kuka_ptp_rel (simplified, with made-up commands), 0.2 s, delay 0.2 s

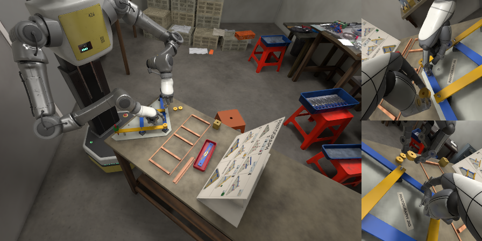R joints 27 32 -53 118 25 -68 26, 529 -39 40, 2 2 -100, 71 70 3, 0, tips 27 86 101, 31 120 130, 6 44 70, -11 41 63. L joints 35 45 -57 126 34 -66 33, 530 86 91, 1 0 -100, -71 71 0, 9, tips 16 -32 134, 17 -67 135, 7 -49 68, -12 -46 60. Torso joints 722. Base. Camera 1032 -496 822, -37 55 -75, 81 58 3

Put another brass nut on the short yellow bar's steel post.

R: GRIP(0.4)
R: SET_index({index_x -0.1, index_y -1.1, index_z 0.8})
L: PTP_REL {A1 -0.09, A2 0.09, A3 0.00, A4 0.23, A5 -0.08, A6 -0.08, A7 0.09}
L: GRIP(0.0)
